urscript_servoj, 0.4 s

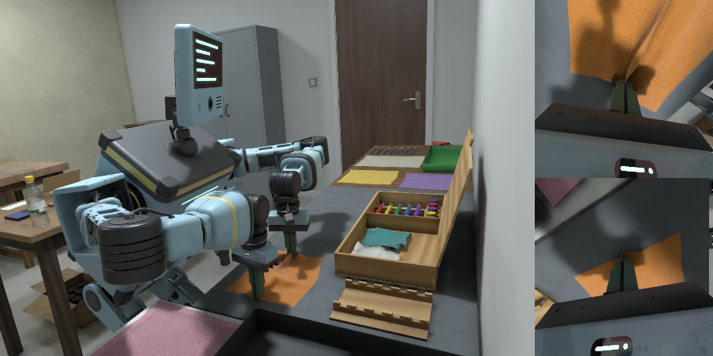R joints 133 35 -100 125 -87 83 13, 409 -117 16, -1 0 -100, -97 25 1, 3. L joints 130 32 -96 124 -89 85 15, 408 95 17, 1 0 -100, -97 -23 -1, 2. Torso joints 273. Base. Camera 821 -790 495, -45 86 -25, 89 45 -9
servoj([2.3259, 0.6145, -1.7368, 2.1738, -1.5165, 1.4403, 0.2224]) # right
rq_move(249) # right
servoj([2.2673, 0.5537, -1.6706, 2.1573, -1.5551, 1.4859, 0.2589]) # left
rq_move(250) # left
set_torso([0.273])
set_base([0.000, 0.000, 0.0000])

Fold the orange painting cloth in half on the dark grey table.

servoj([2.3664, 0.6179, -1.6938, 2.1841, -1.4523, 1.4789, 0.2278]) # right
rq_move(244) # right
servoj([2.3067, 0.5549, -1.6275, 2.1679, -1.4925, 1.5225, 0.2669]) # left
rq_move(246) # left
